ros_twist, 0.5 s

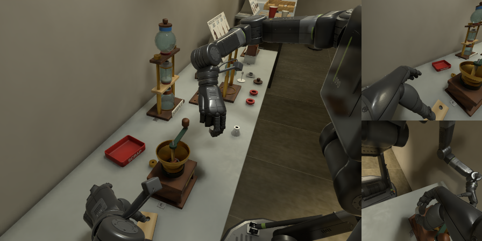R 351 -47 201, 0 0 -100, -43 90 0, 20, tips 15 29 124, 24 63 125, 6 65 125, -10 43 56, -22 41 51. L 518 253 162, -5 -56 -83, -92 34 -17, 96, tips 15 12 123, 21 -106 124, 4 -106 125, -13 -107 122, -28 -104 102. Base. Camera 311 547 650, 20 -79 -58, -96 -26 2

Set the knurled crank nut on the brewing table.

right_twist: {linear: {x: -0.003, y: -0.055, z: -0.124}, angular: {x: -0.01, y: 0.01, z: -0.72}}
right_gripper: {position: 0.005}
right_thumb: {thumb_x: 0.000, thumb_y: 0.000, thumb_z: 0.000}
right_index: {index_x: 0.000, index_y: 0.000, index_z: 0.000}
right_middle: {middle_x: 0.000, middle_y: 0.000, middle_z: 0.000}
right_ring: {ring_x: 0.000, ring_y: 0.000, ring_z: 0.000}
right_little: {little_x: 0.000, little_y: 0.000, little_z: 0.000}
left_twist: {linear: {x: 0.000, y: 0.000, z: 0.000}, angular: {x: 0.00, y: 0.00, z: 0.00}}
left_gripper: {position: 0.096}
left_thumb: {thumb_x: 0.000, thumb_y: 0.000, thumb_z: 0.000}
left_index: {index_x: 0.000, index_y: 0.000, index_z: 0.000}
left_middle: {middle_x: 0.000, middle_y: 0.000, middle_z: 0.000}
left_ring: {ring_x: 0.000, ring_y: 0.000, ring_z: 0.000}
left_little: {little_x: 0.000, little_y: 0.000, little_z: 0.000}
cmd_vel: {linear: {x: 0.000, y: 0.000}, angular: {z: 0.000}}
